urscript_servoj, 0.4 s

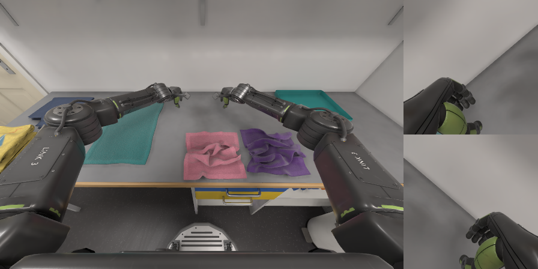R joints 80 21 -90 57 46 -37 50, 742 -128 886, 29 5 -95, 95 13 30, 31, tips 15 24 124, 21 70 125, 4 70 125, -13 70 122, -28 72 109. L joints 85 21 -100 57 50 -34 55, 744 126 889, 30 -4 -95, -95 12 -30, 32, tips 15 -23 125, 21 -70 125, 4 -70 125, -12 -70 121, -27 -72 109. Torso joints 380. Base. Head 0 49. Camera 102 -4 1346, 66 0 -75, 0 -100 0
servoj([1.3984, 0.3744, -1.5684, 0.9910, 0.7993, -0.6516, 0.8663]) # right
rq_move(172) # right
set_thumb([0.015, 0.024, 0.124]) # right
set_index([0.021, 0.070, 0.125]) # right
set_middle([0.004, 0.070, 0.125]) # right
set_ring([-0.013, 0.070, 0.122]) # right
set_little([-0.028, 0.072, 0.109]) # right
servoj([1.4821, 0.3693, -1.7447, 0.9865, 0.8692, -0.5912, 0.9581]) # left
rq_move(170) # left
set_thumb([0.015, -0.023, 0.125]) # left
set_index([0.021, -0.070, 0.125]) # left
set_middle([0.004, -0.070, 0.125]) # left
set_ring([-0.012, -0.070, 0.121]) # left
set_little([-0.027, -0.072, 0.109]) # left
set_torso([0.380])
set_base([0.000, 0.000, 0.0000])
set_head([-0.0007, 0.8495])

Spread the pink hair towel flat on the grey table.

servoj([1.3991, 0.3716, -1.5690, 0.9901, 0.7974, -0.6542, 0.8677]) # right
set_thumb([0.015, 0.023, 0.124]) # right
set_ring([-0.013, 0.071, 0.122]) # right
set_little([-0.028, 0.072, 0.110]) # right
servoj([1.4815, 0.3707, -1.7442, 0.9862, 0.8715, -0.5889, 0.9560]) # left
rq_move(171) # left
set_middle([0.004, -0.071, 0.125]) # left
set_ring([-0.013, -0.071, 0.121]) # left
set_little([-0.028, -0.072, 0.109]) # left
set_base([-0.008, -0.022, -0.0006])
set_head([0.0007, 0.8494])
